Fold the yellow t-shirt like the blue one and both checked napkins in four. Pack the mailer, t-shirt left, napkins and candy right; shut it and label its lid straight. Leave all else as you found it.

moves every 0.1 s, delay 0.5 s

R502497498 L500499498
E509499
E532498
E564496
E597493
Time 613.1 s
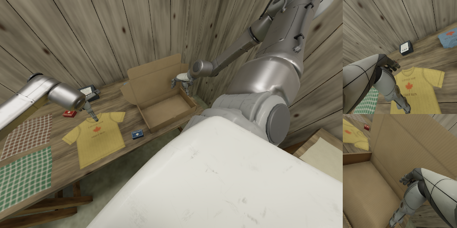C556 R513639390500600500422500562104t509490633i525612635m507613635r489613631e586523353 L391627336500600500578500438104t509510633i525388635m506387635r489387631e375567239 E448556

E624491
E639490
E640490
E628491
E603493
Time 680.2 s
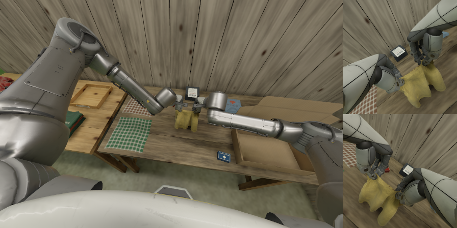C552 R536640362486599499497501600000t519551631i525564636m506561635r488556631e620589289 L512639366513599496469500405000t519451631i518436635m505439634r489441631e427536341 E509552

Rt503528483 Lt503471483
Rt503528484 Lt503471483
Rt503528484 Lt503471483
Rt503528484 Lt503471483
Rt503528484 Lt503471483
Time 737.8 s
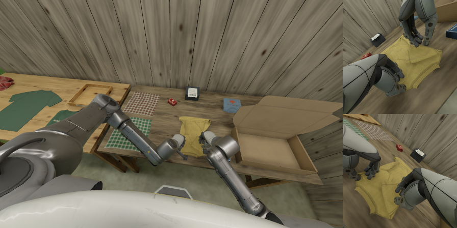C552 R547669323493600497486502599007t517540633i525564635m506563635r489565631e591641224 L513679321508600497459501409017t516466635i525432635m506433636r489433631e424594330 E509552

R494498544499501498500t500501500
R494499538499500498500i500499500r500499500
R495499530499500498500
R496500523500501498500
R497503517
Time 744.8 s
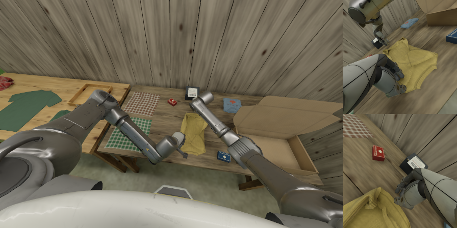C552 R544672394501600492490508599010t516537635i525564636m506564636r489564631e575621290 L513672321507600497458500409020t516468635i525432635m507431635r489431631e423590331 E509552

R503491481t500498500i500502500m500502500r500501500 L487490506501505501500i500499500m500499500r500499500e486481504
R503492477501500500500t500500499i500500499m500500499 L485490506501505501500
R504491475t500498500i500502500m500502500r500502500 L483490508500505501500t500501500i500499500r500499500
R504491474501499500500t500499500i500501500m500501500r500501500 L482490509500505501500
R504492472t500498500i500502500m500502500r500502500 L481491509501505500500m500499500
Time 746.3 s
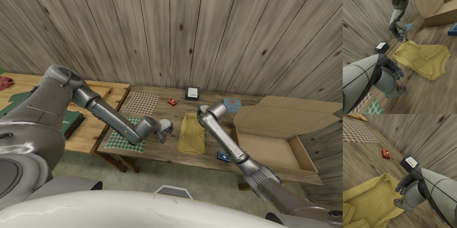C552 R548659362500600499489501599020t516533634i525569635m506569635r488569631e590633264 L491658334502600499438500422027t515471635i525428635m507428635r488427632e401564332 E509552

R498500480t500499500i500501500m500501500r500501500e504502488 L504497513500506500500e505490504
R497500479 L506497514500507500500e507488505
R498500479t500499500i500501500m500501500r500501500 L508497516501507500500t500501500e511491506
R498499479 L510497518500507500500i500499500r500499500
R497499479t500499500i500501500m500501500r500501500 L511497519500507500500
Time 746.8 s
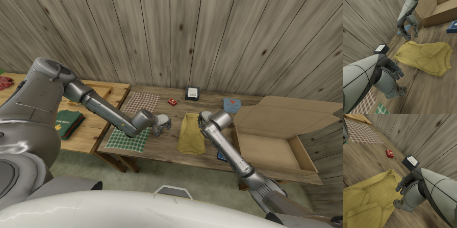C552 R548658349500600500488500599023t515531634i525570635m506570635r488571631e592636252 L489656340500600499430499429029t515472635i525427635m507427635r488426632e397557331 E509552

R497500479 L512497519500506500500t500501500m500499500
R497500480t500499500m500501500 L513497519501506500500
R497499481 L514497519501507499500t500501500i500499500r500499500
R498499482 L515498518500507499500
R498500483 L515498517500507500500
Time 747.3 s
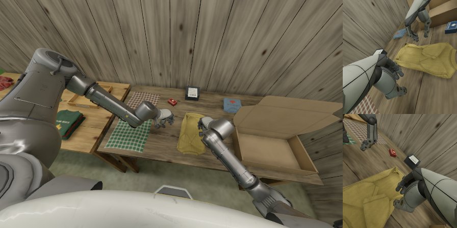C552 R546658338500600500488500599025t515530634i525571635m506571635r488572631e594638244 L493655350500600499421499439031t515473634i525426635m506426636r488425632e401552334 E509552

R498500484t500499500i500501500m500501500r500501500 L516498516500507500500t500501500m500499500
R498499486 L516498515500506500500
R498499488t500499500i500502500r500501500 L515499513501506500500
R499499490 L515498511501507500500t500501500i500499500r500499500
R499500492 L515499508500507500500
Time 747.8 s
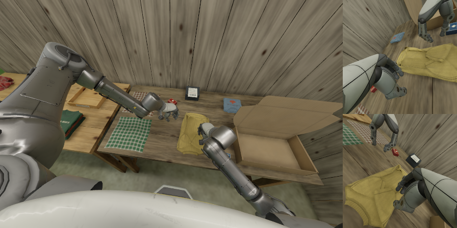C552 R545658328500600500488500599027t515529634i525572635m506572635r488573631e594640235 L500654360500600499414500449033t515474634i525424635m506425636r488424632e409549337 E509552

R498500494 L516499506500505500500
R496500495 L517499504500504500500
R494500496 L518499504501503500500
R491501496t500499500m500501500r500501500 L520499504501503500500m500499500
R489502497 L522500502500503499500
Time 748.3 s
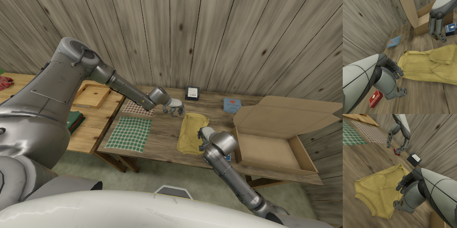C552 R544658322500600500488500599029t515528634i525574636m506573635r488574631e593640230 L509653368500600499408499461035t514475634i525424635m506424636r488423632e420547341 E509552

R487502498 L523500502500503499500
R485502498 L524501502501503500500
R484503498 L526501501501503500500t500501500i500499500
R482504499 L527501499500503500500r500499500
R481503500 L528500499500503500500
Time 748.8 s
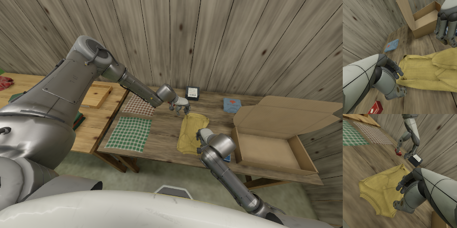C552 R541659320500600500488500599030t515528634i525574636m506574635r488574631e591641228 L519654371500600499405499468035t514475634i525423635m506423636r488423632e431546343 E509552

R480503500 L529500499501503500500
R479504500e488503509 L530502497500503500500
R478504501e487502509 L530502496500503500500
R479504502 L530501496501503499500
R486502501 L519500497501502499500
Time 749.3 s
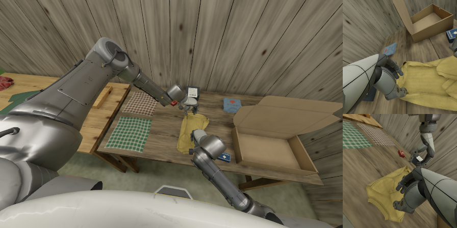C552 R532661319500600500488500599030t515527634i525574636m506574635r488575631e585643229 L533655372500600499404499473037t514476634i525422635m506423636r488422632e445548343 E509552

L506500498
hold
hold
hold
hold
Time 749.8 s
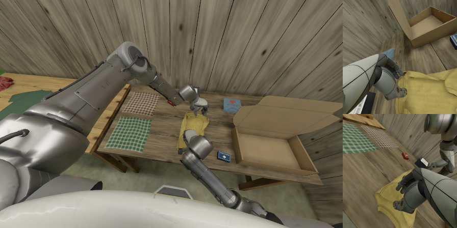C552 R521663320500600500488500599030t515527634i525574636m506574635r488575631e577645233 L549656371500600499402500479037t514476634i525422635m506423636r488422632e461549341 E509552

B502497500
B508487502
B517475504
R504500501500500500500 B522467504
B521468503
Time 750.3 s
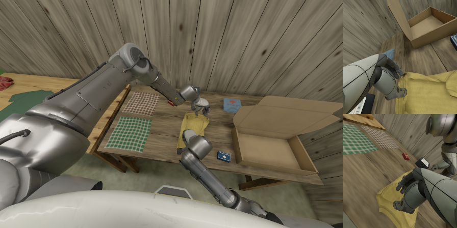C552 R521663320500600500488500599030t515527634i525574636m506574635r488575631e576645233 L550656371500600499402500479037t514476634i525422635m506423636r488422632e463550341 E509552

R502500499 B515477503
hold
hold
hold
hold
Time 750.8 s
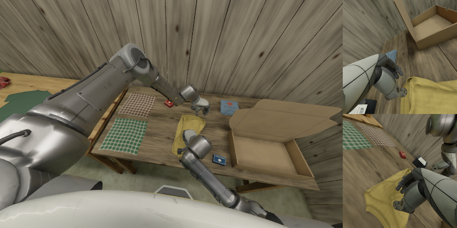C552 R521663321500600500488500599030t515527634i525574636m506574635r488575631e575645232 L550656371500600499402500479037t514476634i525422635m506423636r488422632e461551340 E509552

hold
hold
hold
hold
hold
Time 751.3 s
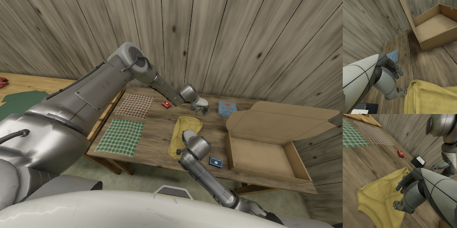C552 R521663320501600500488500599030t515527634i525574636m506574635r488575631e578645234 L550655371501600500402501479037t514476634i525422635m506423636r488422632e463550342 E509552

hold
R499501499500501500500 L501502498500499500500t500498500i500502500m500501500r500502500
R499503499500502500500 L502506497500498500500t501493499i499503500m500502500r500504500
R498505499500503500500 L503507496500497500500t500498500i500501500r500502500
R497506499500504500500 L503507496500497500500t500497500i500503500m500504500r500504500
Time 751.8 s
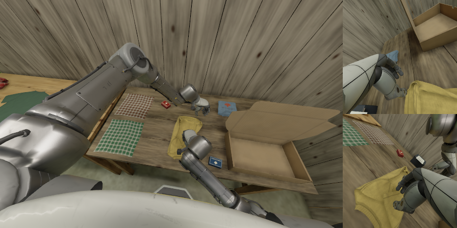C552 R521663320500600500488500599030t515527634i525574636m506574635r488575631e576645233 L550656371500600499402500479037t514476634i525422635m506423636r488422632e462550341 E509552

R496506498500505500500 L503509496500497500500t500496499m500502499
R496506498500505500500 L502510496501496500500t501485496i499509498m500504498r500505500
R497507499500505500500e497500500 L502510496501495500500t500499500i500502500m500503500
R497508499501505500500e502500503 L502511496500495500500t500501502i500503501m500503501r500504500
R498509498501505500500e503500504 L502512496500496500500t499503502i500502501m500503501
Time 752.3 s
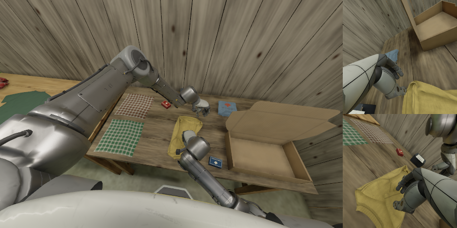C552 R520665320500600500491500600030t515527634i525574636m506574635r488575631e575645232 L551659370500600499403500476031t515472634i525424635m506425636r488425632e463552341 E509552

R498508498500505500500e502500503 L502512497501496500500t500494499i500504499m500502500r500502500
R499508499500504500500e500499502 L501511498501496500500t502481494i499511497m500506498
R499508499500503500500 L500511498t500501500i501500500m501500500
R499508499 L499511498t500496499i500502499m500502499
R499507499 L499510498t498509503i501496502m500499501
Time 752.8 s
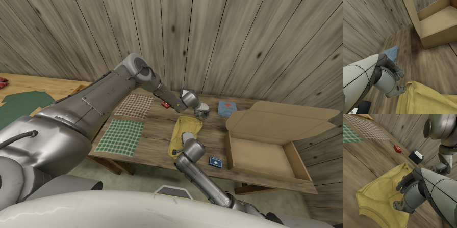C552 R519669320500600500501500600030t515527634i525574636m506574635r488575631e573646231 L552665368500600499405500468021t516467634i525430636m506430635r488431632e464558340 E509552

R500507498 L499509499i500498501
R500507498 L499509499
R499506499 L500508499i500499500
R499505499 L500507499
R499504499 L499506499
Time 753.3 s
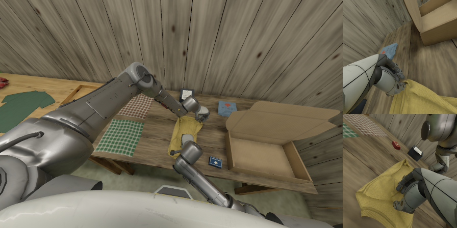C552 R518674320500600500507500600030t515527634i525574636m506574635r488575631e573646230 L553671368500600500407500464008t517459632i525436634m506434634r488432632e465565339 E509552

R500504499 L499504499
hold
hold
Ri499501500
hold
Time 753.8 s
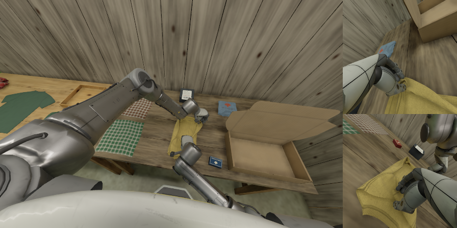C552 R518678319500600500507500600030t515527634i525574636m506574635r488575631e573646229 L553676368500600500407500464015t516465634i525434635m506433635r488432632e465570337 E509552

Rt500501500i500499500m500499500r500499500 L499500499t500499500r500502500
Rt500504500i500497500r500495500 Li500501500m500501500r500501500
R499501499t500501500i500499500r500499500 L499501499
Rt500507498i500496499m500498499r500497500 Li500502500m500502500r500501500
Rt501517495i499490497m500494498r500496500 Lt500495499r500504500
R500501499t503527491i498484496m500491498 L500499499t501490497i499504498m500502499r500506500
Rt503530487i498482494m500490497 Lt501486496i499507498m500503499
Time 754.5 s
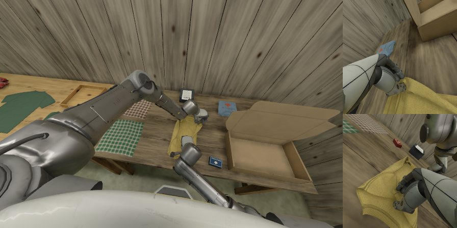C552 R518678320500600500507500600030t515528634i525574635m506574635r488574631e573646229 L553677368500600500407500464015t516465634i525433635m506433635r488433632e465571337 E509552

Rt501519492i499488496r500497500 Lt500491497
Rt500513495i499490497m500496499r500496500 Lt500493498i500504499m500502499
Rt500509497i499491498m500496500r500496500 Lt500492497i499505498m500503499r500501500
Rt499507498r500496500 Lt500492497i499506498r500502500
Rt499505499i499492498r500496500 Lt500492497
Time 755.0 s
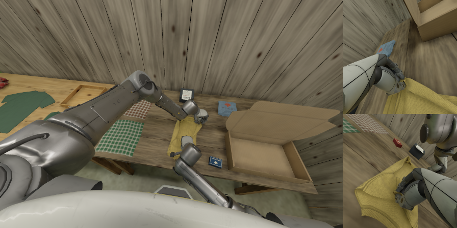C552 R519679319500600500507500600000t519548629i524563633m506566633r488568631e573646228 L553678368500600500407500464004t517457633i524438634m506436635r488438632e465572337 E509552

Rt499505499 Lt500490496i499508497m500502499
Rt499505499r500498500 Lt500489495
Rt500507497i499492497m500496499 Lt501486494i498510496m500503499
Rt500513495i499489496m500494499r500499500 Lt501483492i498512495m500503499
Rt501517492i499486495m499493498r500499500 Lt502478489i498515494m500504498
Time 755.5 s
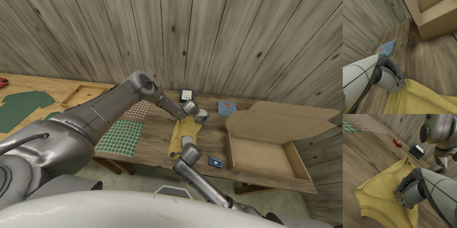C552 R519679320500600500507500600000t519548630i524563634m507564634r488562632e573646228 L553678368500600500407500464000t518453632i524439634m506440634r488441632e465572337 E509552

Rt503526486i498481492m499490496r500499500 Lt503472484i497519491m500506497r500501500
R499500499t503527485i497480491r500498500 Lt503471483i497520491m500507497
Rt503527485i496480491m500491496 Lt503472484
Rt503527485m500491496 Lt502477487r500501500
Rt503527485i496479491m500490496r500499500 Lt501480489i492518492m499503499r500502500
Rt503528484i497478490r500499500 Lt501482489m499503499
Rt503528485i499477490 Lt497516508i496500501m500493505r500502500
Rt503528484 Lt497512507i501507500m501496505r500505500
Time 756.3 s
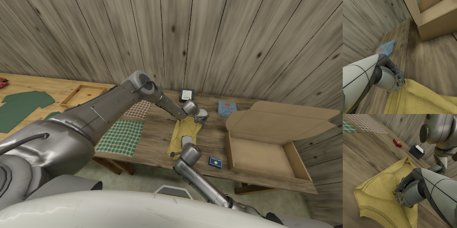C552 R519679320500600500507500600000t519549631i526561635m506560634r488559632e573646228 L553678368500600500407500464000t520445629i524440634m506445631r488442632e465572337 E509552

Rt503528484i502475489r500499500 Lm501499504
R500499499t503528484m499490495 Lt499502502i500509499m500503501
Rt503528484r500499500 Lt500499501i499509498m500504500
R499500499t503528484i494478490r500499500 Lt501486494i497513495m500504497
Rt503527484 Lt504470485i495521491m499509495
